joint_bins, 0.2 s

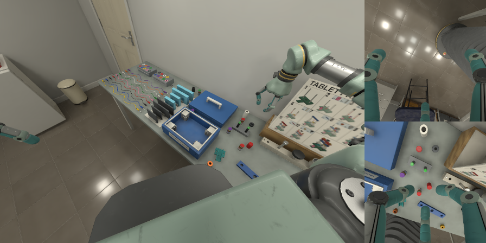R joints 91 84 -87 94 -127 114 -53, 388 -559 258, 0 0 -100, -91 -42 0, 44, tips 0 -30 147, 26 15 147, -25 15 147. L joints 131 67 -96 122 -111 138 -83, 328 329 451, 0 0 -100, 0 -100 0, 142, tips 0 82 147, 71 -41 147, -71 -41 147. Torso joints 472. Base. Camera 96 -24 682, 59 -20 -78, -31 -95 0

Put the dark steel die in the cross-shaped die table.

109 122 124 108 141 96 129 75 128 128 128 128 128 128 128 128 128 128 128 128 128 128 128 128 255 128 128 128 128 128 128 128 128 128 128 128 128 128
